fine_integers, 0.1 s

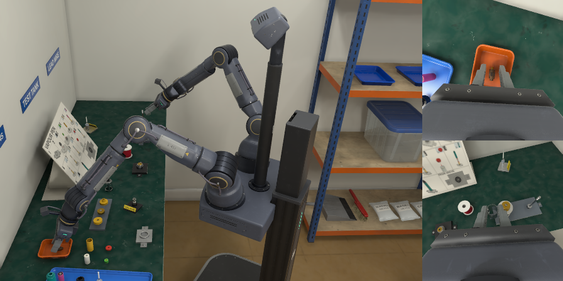R 665 -225 195, 70 27 -66, 36 -93 0, 24. L 529 592 31, 34 29 -90, 64 -77 0, 30. Base. Camera -421 1386 1159, 35 -79 -50, -90 -44 5
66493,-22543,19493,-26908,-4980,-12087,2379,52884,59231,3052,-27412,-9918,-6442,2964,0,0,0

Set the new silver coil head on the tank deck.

66481,-22551,19505,-26893,-4968,-12088,1822,52437,58811,6240,-27409,-9936,-6438,3364,1,-4,2
